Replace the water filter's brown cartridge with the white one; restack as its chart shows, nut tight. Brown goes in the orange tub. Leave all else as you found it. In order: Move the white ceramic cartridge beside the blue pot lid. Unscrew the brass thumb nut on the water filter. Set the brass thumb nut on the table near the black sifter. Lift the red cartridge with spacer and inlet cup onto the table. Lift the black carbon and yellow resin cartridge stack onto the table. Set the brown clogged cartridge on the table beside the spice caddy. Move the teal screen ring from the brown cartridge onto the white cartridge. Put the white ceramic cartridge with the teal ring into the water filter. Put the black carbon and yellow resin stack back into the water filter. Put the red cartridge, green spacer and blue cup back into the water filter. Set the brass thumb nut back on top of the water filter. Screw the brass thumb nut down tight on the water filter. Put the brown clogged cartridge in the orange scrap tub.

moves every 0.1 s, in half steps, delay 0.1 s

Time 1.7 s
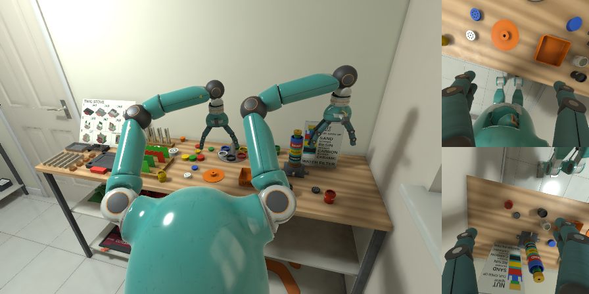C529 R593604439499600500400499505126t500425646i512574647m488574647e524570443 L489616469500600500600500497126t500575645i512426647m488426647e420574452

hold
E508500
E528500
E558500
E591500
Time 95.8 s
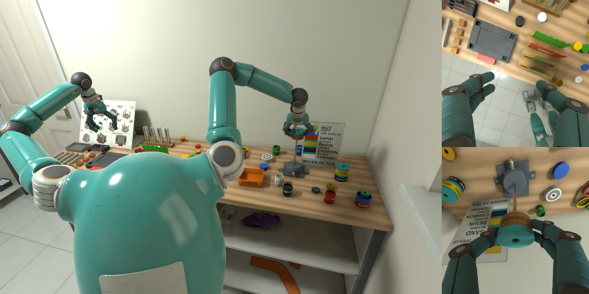C529 R578615491520587546408500538047t500468645i512531646m488532647e498538457 L359602498500597526600500501070t500544645i512457646m488457646e321574427

R496444501
R497460500
R501490502
hold
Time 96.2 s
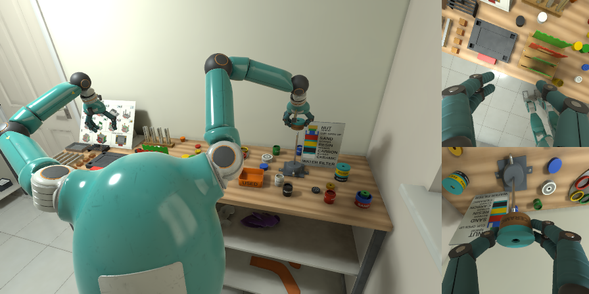C529 R577606491520586547408501538047t500468645i512531646m488532647e495536455 L358602498500597526600500501070t500544645i512457646m488457646e321574426

hold
hold
R499500498
hold
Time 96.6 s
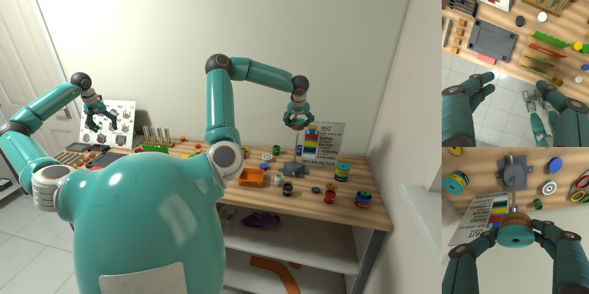C529 R578607491520586546408500538047t500468645i512531646m488532647e496536455 L358602498500597526600500501070t500544645i512457646m488457646e321574427

hold
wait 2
R485498503500496500500
R469500508501494502500
R450502512501490502500
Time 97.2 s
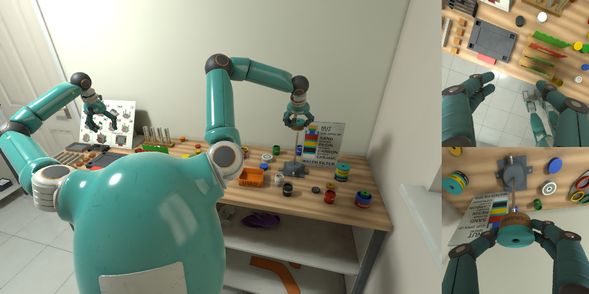C529 R577607491519586547407500537047t500468645i512531646m488532647e495536455 L359602498500597526600500501070t500544645i512457646m488457646e321574427

R436506515500488500500e457494489
R424522519500484500500e451498491
R418542521500482500500e456504495
R421562521498480501500
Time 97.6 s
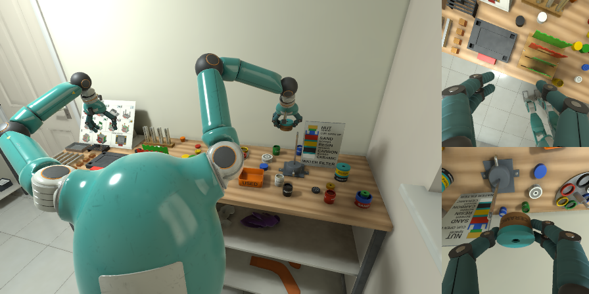C529 R561611495514586549404500527047t500468645i512531646m488532647e484535453 L358602498500597526600500501070t500544645i512457646m488457646e321574426

R425572520498480501500
R427576519500480500500
R427576516500480500500
R427578516500480500500
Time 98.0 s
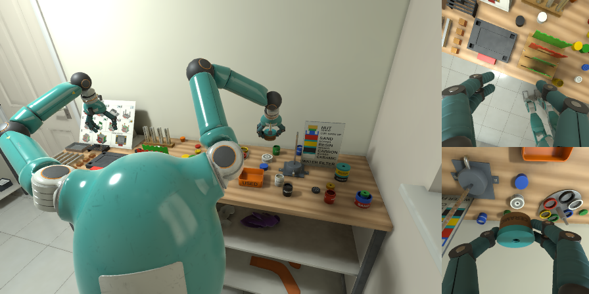C529 R545626500507587550401500513047t500468645i512531646m488532647e477541456 L358602498500597526600500501070t500544645i512457646m488457646e321574426

R429576518500480500500e456562528 Le499500498
R429578518500480500500e435594533
R427578519501480502500e425616530
R431576518501482502500e426624517
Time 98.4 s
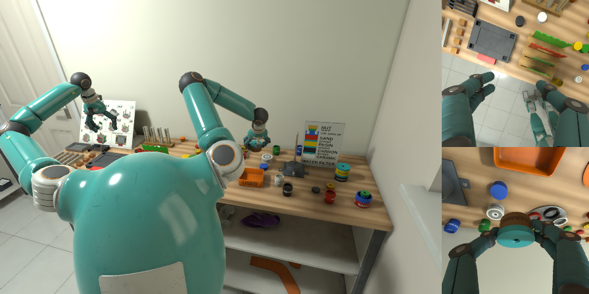C529 R529643503499587550400500498047t500468645i512531646m488532647e464559462 L358602498500597526600500501070t500544645i512457646m488457646e321574426

R438576514500482500500e433626507
R456570510500488500500e450614500
R474568505498494501500e469604498
R488548504501496502500e483578497
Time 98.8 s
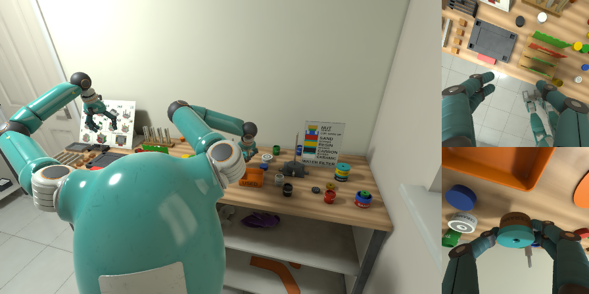C529 R519658506494587549401500488047t500468645i512531646m488532647e455579463 L358603498500597525600500501070t500544645i512457646m488457646e321574427

R497538500e494550499
R502528499
R501516502
R500512500
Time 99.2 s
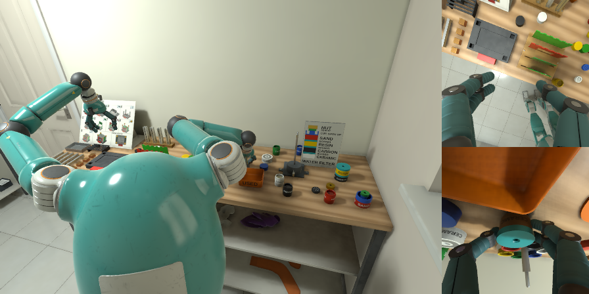C529 R517666506493586550401500486047t500468645i512531646m488532647e453591463 L358602498500597526600500501070t500544645i512457646m488457646e321574426

hold
hold
hold
R500504497t500527491i500478494m500477493
Rt500510498i500492499m500492499
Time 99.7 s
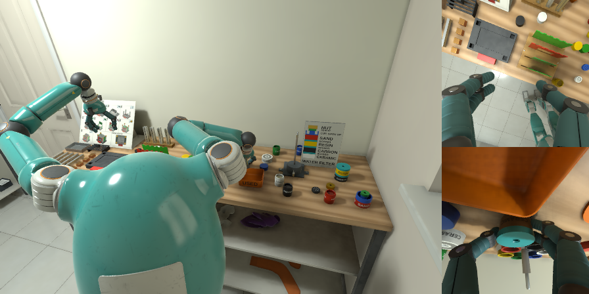C529 R517667506493586550401500486047t500468645i512532646m488532647e453592463 L358603498500597526600500501070t500544645i512457646m488457646e321574426

R502502499t500499500i500501500m500501500
R500500500t500498500i500502500m500502500
R500500500497500500500t500497500i500503500m500503500
R500498500494500499500t500497500i500504500m500504500
R500496503489500498500t500488500i500513500m500512500
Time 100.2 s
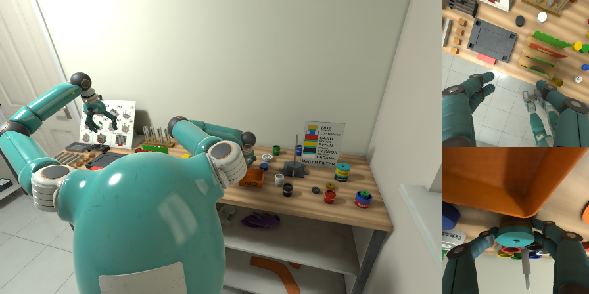C529 R517667506493587549401500486053t500464645i512534646m488535647e453592463 L358602498500597526600500501070t500544645i512457646m488457646e321574426

R500494503483500497500t500489500i500511500m500510500
R498492504475500496500t500492500i500508500
R498490504468500497500
R498490507466500495500
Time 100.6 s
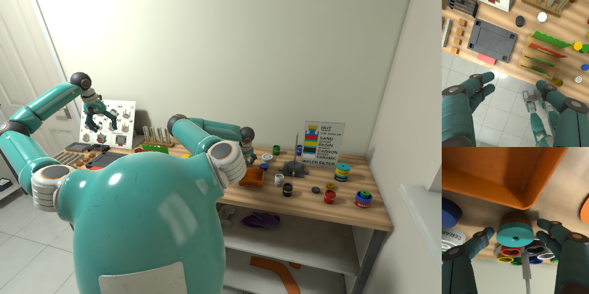C529 R517666507495594535401500486074t500454645i512545647m488545647e453589463 L358602498500597526600500501070t500544645i512457646m488457646e321574426

R498490507466500495500
R499490506468500497500
R501492504468500497500
R500494503475500496500
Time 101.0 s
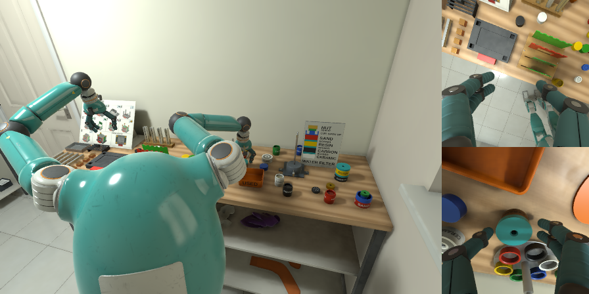C529 R517664507498599514401500486074t500454645i512545647m488545647e455588464 L358602498500597526600500501070t500544645i512457646m488457646e321574426

R498496501483500497500
R498498501492500499500
hold
R500500500
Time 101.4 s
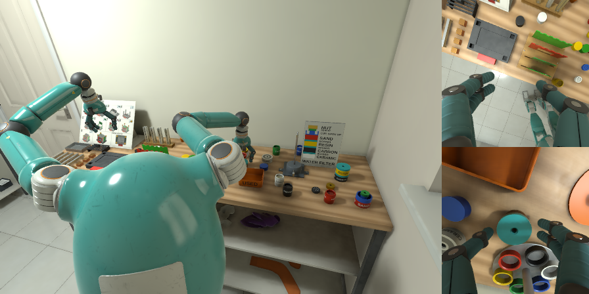C529 R517663507500600500401500487074t500454645i512545647m488545647e457589466 L358602498500597526600500501070t500544645i512457646m488457646e321574426

hold
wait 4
R502500499t500505500i500495500m500495500
R503498498
Rt500505500i500495500
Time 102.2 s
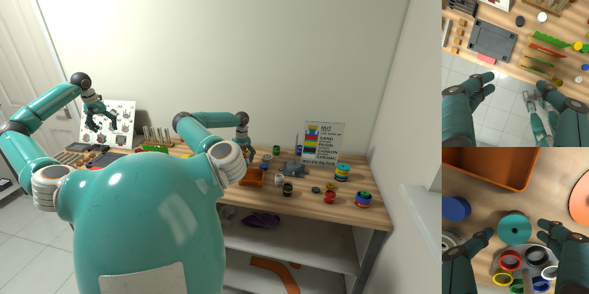C529 R517663507500600500401500487068t500457645i512542647m488542647e457589466 L358602498500597526600500501070t500544645i512457646m488457646e321574426

Rt500505500i500495500m500495500
Rt500505500i500495500m500495500
Rt500505500i500495500m500495500
Rt500505500i500495500m500495500
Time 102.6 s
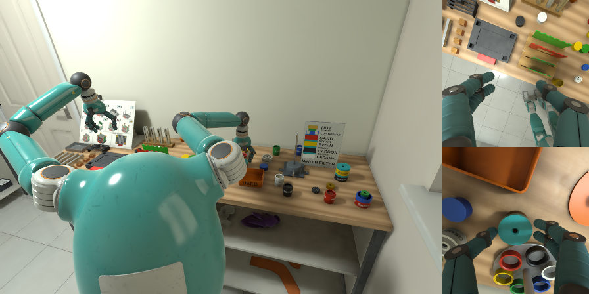C529 R517662507500600500401500487058t500462645i512537647m488537647e458589466 L358602498500597526600500501070t500544645i512457646m488457646e321574426

Rt500505500i500495500m500495500
Rt500505500i500495500m500495500
Rt500501500i500499500m500499500
Rt500505499i500497499m500496499
Rt500509498i500494499m500493498
Rt500512497i500492498m500491498
Rt500511498i500492499
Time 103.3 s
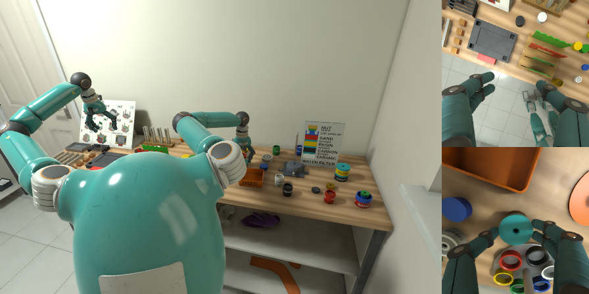C529 R517662507500600500401500487052t500465645i512534646m488534647e458589466 L358602498500597526600500501070t500544645i512457646m488457646e321574426

Rt500512498i500491499m500491499
Rt500511498
R500498500
R501484502
R504468502500502500500
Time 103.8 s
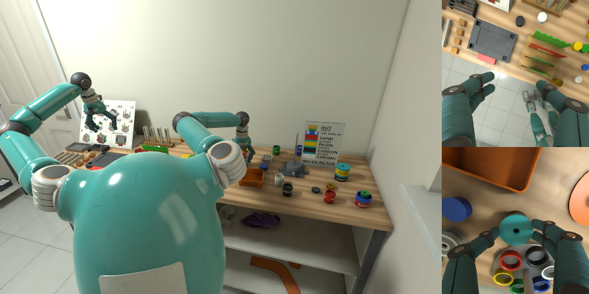C529 R517662507500600500401500487051t500466645i512533647m488534647e458589466 L358602498500597526600500501070t500544645i512457646m488457646e321574426

R512468506500508500500
R524476509500516500500
R540486517500524500500
R551492522500530500500
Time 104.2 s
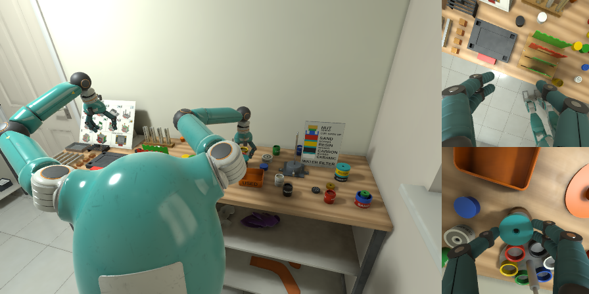C529 R521656509500600500400500495051t500466645i512533647m488534647e462586468 L358602498500597526600500501070t500544645i512457646m488457646e321574426

R556494526500534500500
R559492526500536500500
R559494526500536500500
R560494528500536500500
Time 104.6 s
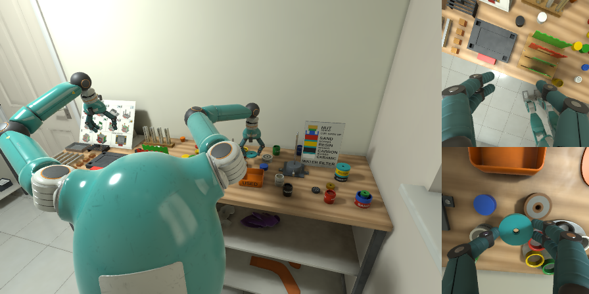C529 R531655514500600500401500517051t500466645i512533647m488534647e471586472 L358602498500597526600500501070t500544645i512457646m488457646e321574426

R560494528500536500500
R559494526501536502500
R555494524503536500500
R552494524502534499500
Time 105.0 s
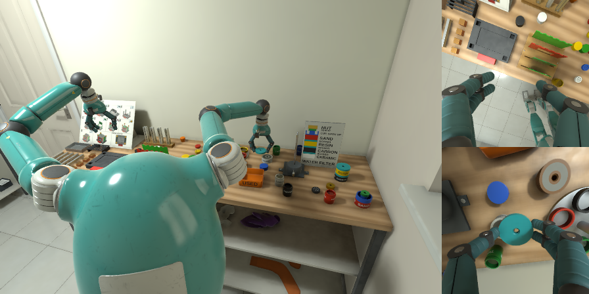C529 R546653520499600500411500546051t500466645i512533647m488534647e488588476 L358602498500597526600500501070t500544645i512457646m488457646e321574426

R541496519500526500500
R530496513500518500500
R515498507
hold
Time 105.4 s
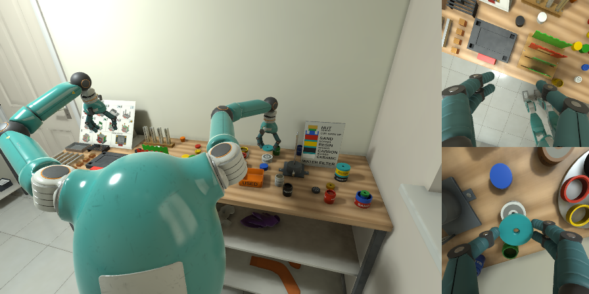C529 R554652524500600500420500561051t500466645i512533647m488534647e497589477 L358602498500597526600500501070t500544645i512457646m488457646e321574426

hold
hold
hold
hold
R493516490
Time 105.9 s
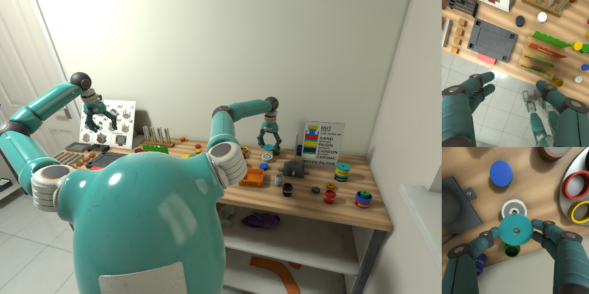C529 R554652524500600500420500561051t500466645i512533647m488534647e496589477 L358602498500597526600500501070t500544645i512457646m488457646e321574426

R487532480
R487542480e476512501
R491538484
R496530491
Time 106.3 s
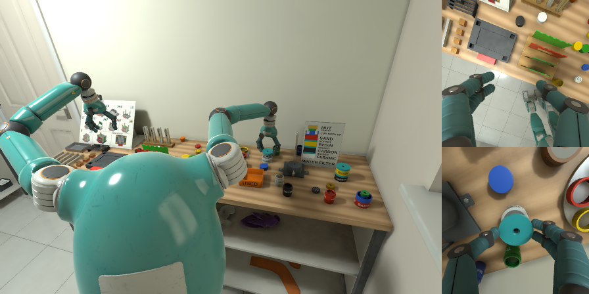C529 R552658521500600500420500560051t500466645i512533647m488534647e493591477 L358602498500597526600500501070t500544645i512457646m488457646e321574426

R499520498
hold
hold
hold
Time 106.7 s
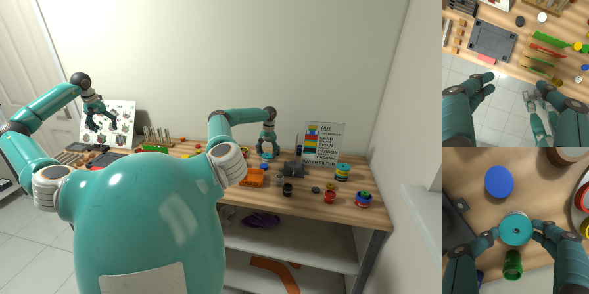C529 R551663520500600500420500560051t500466645i512533647m488534647e492593477 L358602498500597526600500501070t500544645i512457646m488457646e321574426

R500502500
R500504500
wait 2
Rt500506499i500495499m500495499
R500502500t500499500i500499500m500499500
R500500500t500498500i500502500m500502500
Rt500497500i500503500m500503500
R500500500502502499500t500497500i500504500m500504500
R500500500503500498500t500493500i500508500m500508500
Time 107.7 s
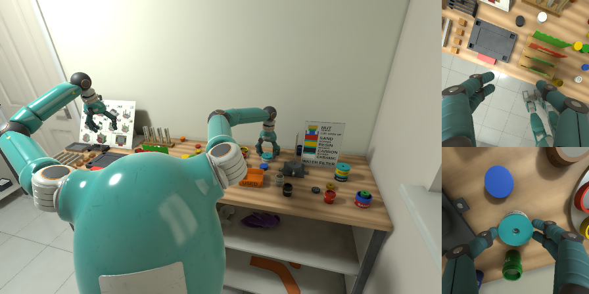C529 R551663520500600501421500561057t500463645i512536647m488537647e491593477 L358602498500597526600500501070t500544645i512457646m488457646e321574427

R499500498510500493500t500491500i500509500m500509500
R499504498516500488500m500507500
R496506498521500485500
R496508498524500482500
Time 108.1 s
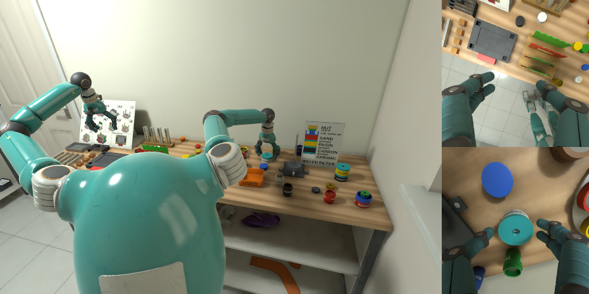C529 R551663520508599511420499561073t500454645i512544647m488545647e484593476 L358602498500597526600500501070t500544645i512457646m488457646e321574426

R496510498526500478500
R498510497526500478500
R496510495526500478500
R496510495526502481500
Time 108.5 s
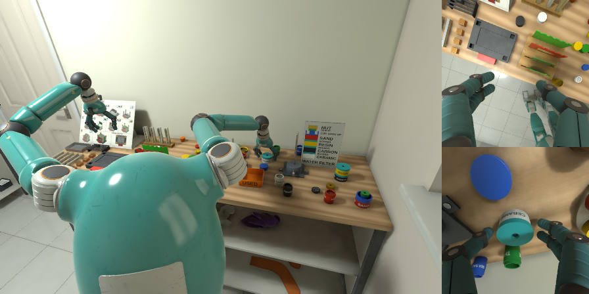C529 R550665520523593530420500560074t500454645i512545647m488545647e471595472 L358602498500597526600500501070t500544645i512457646m488457646e321574427

R498508497519500486500
R499504498513500490500
R500504500508500494500
hold
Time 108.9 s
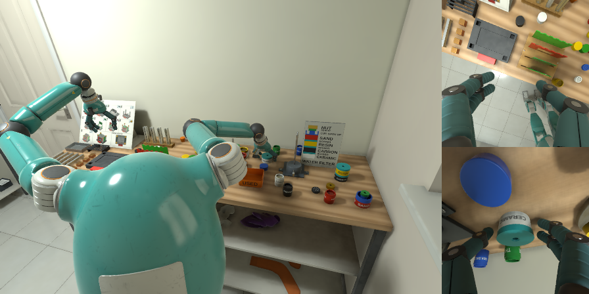C529 R550666519530586540420499561074t500454645i512545647m488545647e466599470 L358602498500597526600500501070t500544645i512457646m488457646e321574427

hold
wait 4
R499500498t500506500i500495500m500495500
hold
Ri500495500
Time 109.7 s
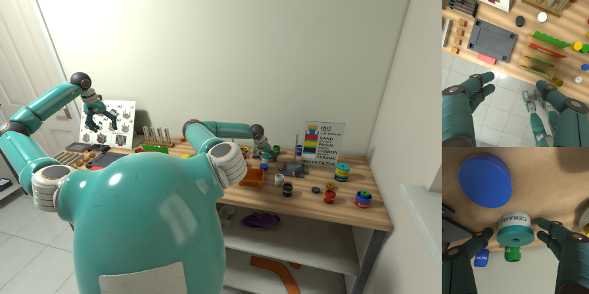C529 R550667519530586540420500561073t500455645i512544647m488544647e465599470 L358602498500597526600500501070t500544645i512457646m488457646e321574427

Rt500505500i500495500m500495500
Rt500505500i500495500m500495500
Rt500505500i500495500m500495500
Rt500505500i500495500m500495500
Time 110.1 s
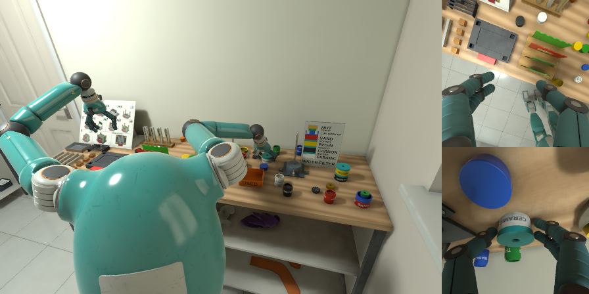C529 R550667519530586540420499561058t500462645i512537647m488538647e465599470 L358602498500597526600500501070t500544645i512457646m488457646e321574427

Rt500505500i500495500m500495500
Rt500505500i500495500m500495500
Rt500500501i500499500m500499500
Rt500505499i500496499m500496499
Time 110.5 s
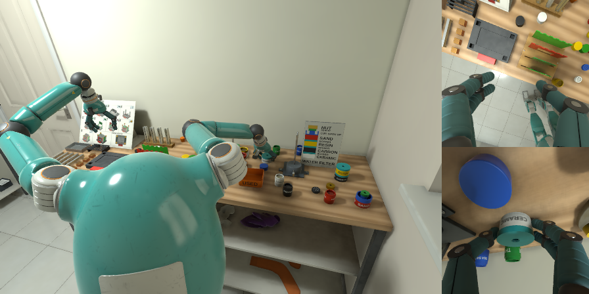C529 R550667519530586540420499561051t500466645i512534647m488534647e465599470 L358602498500597526600500501070t500544645i512457646m488457646e321574427

Rt500510498i500493499m500493499
Rt500515496i500490498m500490498
hold
Rt500514497i500489498m500489498
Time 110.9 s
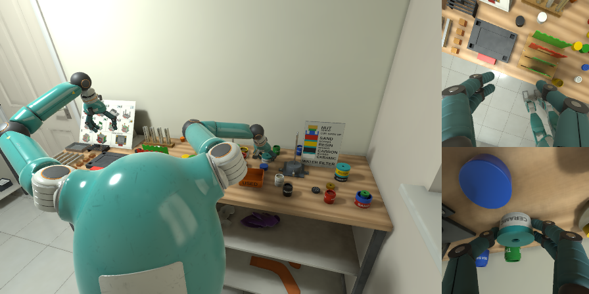C529 R550667519530586540420500561049t500467645i512533646m488533647e465599470 L358602498500597526600500501070t500544645i512457646m488457646e321574427

hold
R500498500
R500486500
R499470498
R502452493500498500500
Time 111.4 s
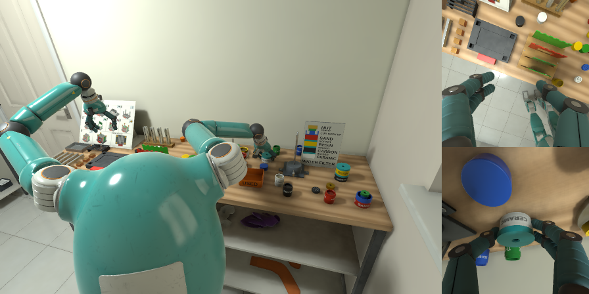C529 R550665519530586540420499561049t500467645i512533646m488533647e465598470 L358602498500597526600500501070t500544645i512457646m488457646e321574427

R505436486499496498500e497456500
R509422476499494498500e499444498
R511410467500492500500
R513406463500490500500
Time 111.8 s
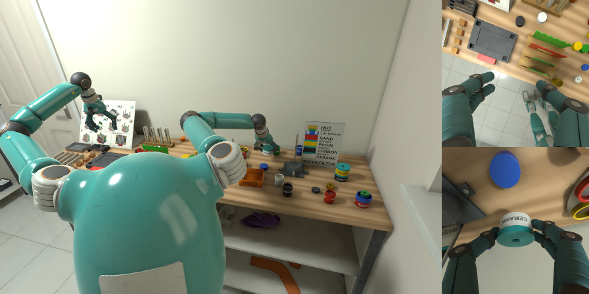C529 R552648514529586542418500557049t500467645i512533646m488533647e465586469 L358602498500597526600500501070t500544645i512457646m488457646e321574426

R513406463500490500500
R514404462498490501500
R514404462498490501500
R516406461499490498500e516432488
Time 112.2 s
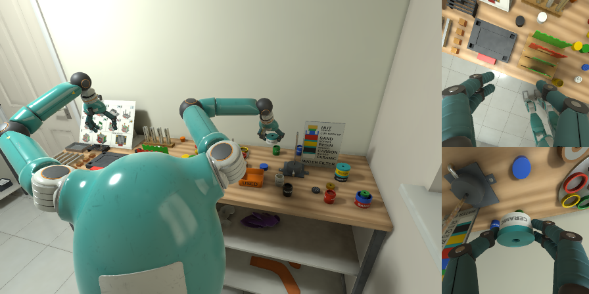C529 R554627506525587543414499551049t500467645i512533646m488533647e467573468 L358602498500597526600500501070t500544645i512457646m488457646e321574426

R519408461499490498500e520432487
R529420461500492500500e531440492
R541438465500492500500e543452498
R555458470500490500500e558458502
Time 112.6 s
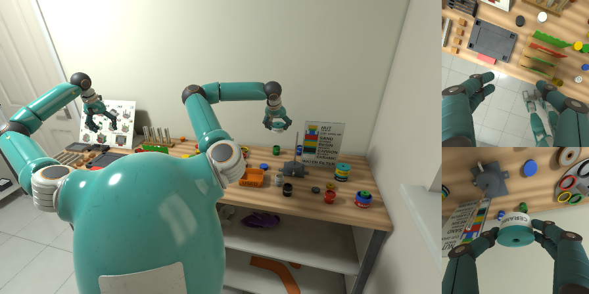C529 R560610498522586545411500545049t500467645i512533646m488533647e473560466 L358603498500597526600500501070t500544645i512457646m488457646e321574426

R563476471500490500500
R567490473500494500500
R562496476499494498500
R548500484
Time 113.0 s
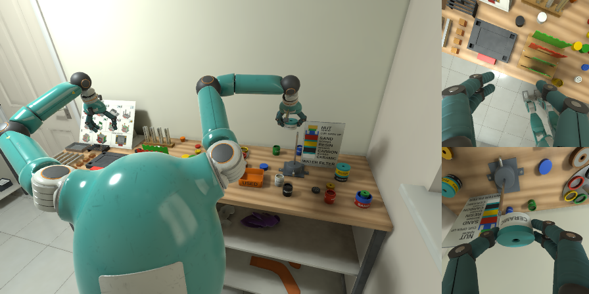C529 R572607493520587546408499540049t500467645i512533646m488533647e485556467 L359602498500597526600500501070t500544645i512457646m488457646e321574426

R532500489502498499500
R516500495
hold
hold
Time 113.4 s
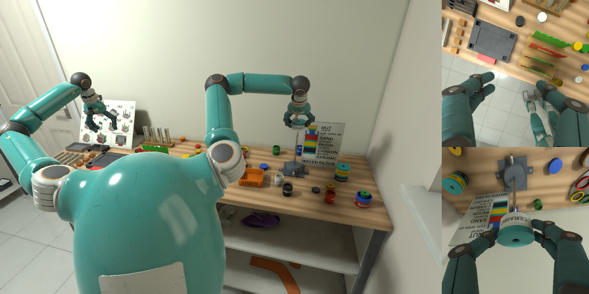C529 R578607491519586547408500538049t500467645i512533646m488533647e493555468 L358602498500597526600500501070t500544645i512457646m488457646e321574426

hold
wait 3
R500510500
R502522499
R502526499
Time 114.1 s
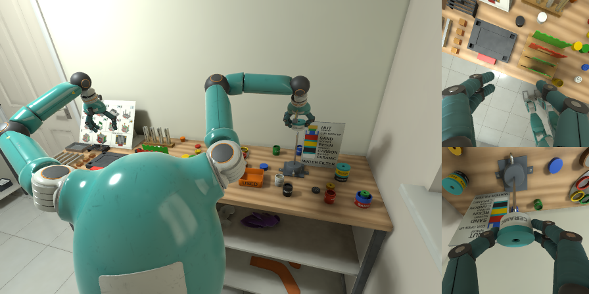C529 R578609491519586547408500538049t500467645i512533646m488533647e493556468 L358602498500597526600500501070t500544645i512457646m488457646e321574426

R502522499
R500522500498500501500
R499524498
R500526500
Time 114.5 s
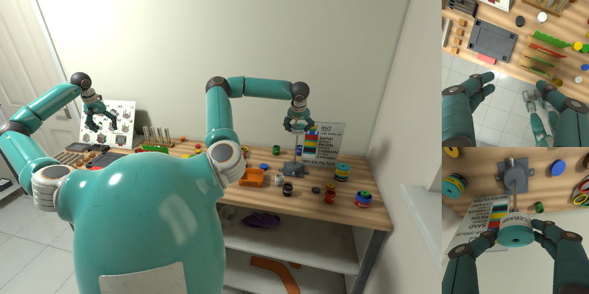C529 R578614491519587546408500538049t500467645i512533646m488533647e493558469 L358602498500597526600500501070t500544645i512457646m488457646e321574426

R500528500
R500530500
R500530500
R500536500
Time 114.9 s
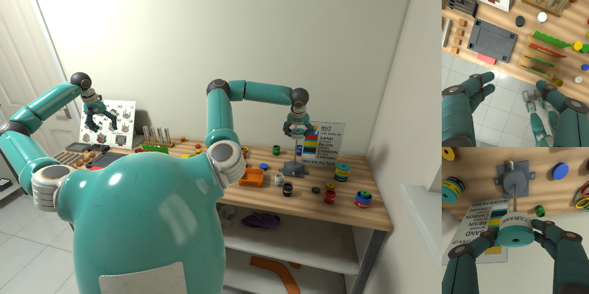C529 R578620491519587546408500538049t500467645i512533646m488533647e494561470 L358602498500597526600500501070t500544645i512457646m488457646e321574426

R500544500
R500558500e509522508
R500570500
R499576498
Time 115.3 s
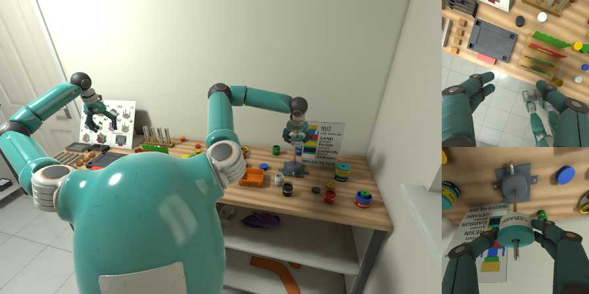C529 R578631491519587546408500538049t500467645i512533646m488533647e496567473 L358602498500597526600500501070t500544645i512457646m488457646e321574427

R500574500
R500572500
R500568500
R500554500
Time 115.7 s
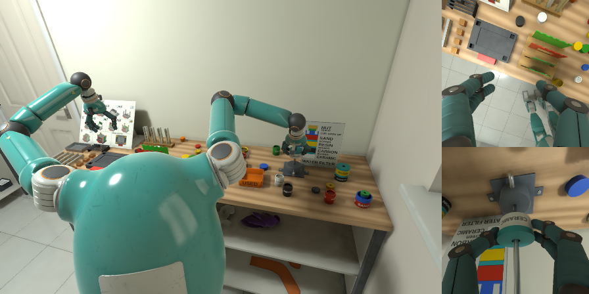C529 R578647491519587546408500538049t500467645i512533646m488533647e498576475 L358602498500597526600500501070t500544645i512457646m488457646e321574426

R500538500
R498526501
R497518500
R500508500
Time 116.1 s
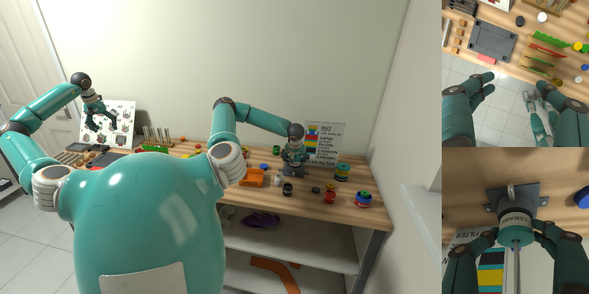C529 R578655491519587546408500538049t500467645i512533646m488533647e498580476 L358602498500597526600500501070t500544645i512457646m488457646e321574426

hold
hold
Rt500507499i500494499m500494499
R500500500t500501500i500499500m500500501
Rt500499500i500502500m500502500
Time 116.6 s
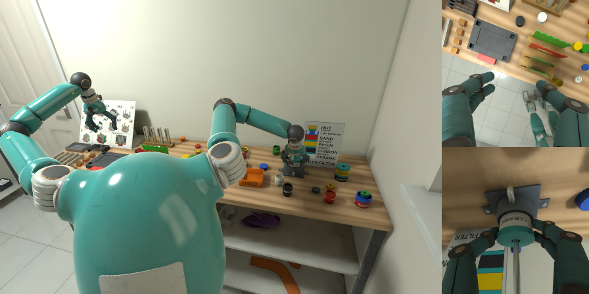C529 R578656491519587546408500538049t500467645i512533646m488533647e499581476 L358602498500597526600500501070t500544645i512457646m488457646e321574426

Rt500498500i500503500m500503500
Rt500497500i500504500m500504500
R499498498t500492500i500508500m500508500
R498490494t500489500i500510500m500509500
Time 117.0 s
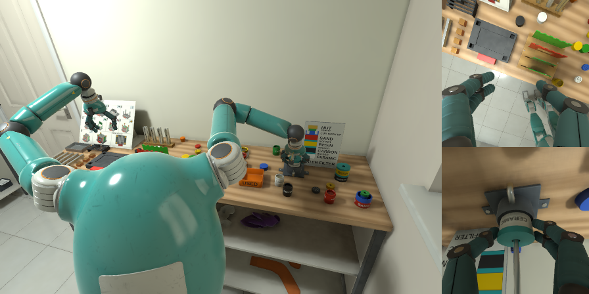C529 R578656491519587546408500538054t500464645i512535646m488536647e498581476 L358602498500597526600500501070t500544645i512457646m488457646e321574426

R494478489t500491500i500508500
R493464480
R494456472
R510466463e517470493
